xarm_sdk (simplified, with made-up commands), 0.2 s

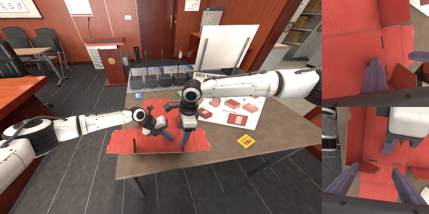R 445 -132 92, -1 0 -100, 100 -5 -1, 83. L 476 -89 16, -3 -63 -77, -4 -77 64, 0. Base. Head -4 42. Camera 150 -5 552, 74 -5 -67, -7 -100 0
right.set_servo_cartesian([444.8, -131.8, 92.5, -179.7, 0.0, 87.1])
right.set_gripper_position(550)
left.set_servo_cartesian([475.5, -89.2, 16.0, 140.6, -0.3, -3.0])
left.set_gripper_position(0)
base.move(0.0, 0.0, 0.0)
head.move(-4.1, 42.3)

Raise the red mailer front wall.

right.set_servo_cartesian([464.0, -132.1, 81.3, -180.8, -0.2, 87.1])
right.set_gripper_position(547)
left.set_servo_cartesian([472.1, -88.3, -0.8, 141.9, 0.5, -3.3])
left.set_gripper_position(33)
base.move(-0.1, 0.0, 0.0)
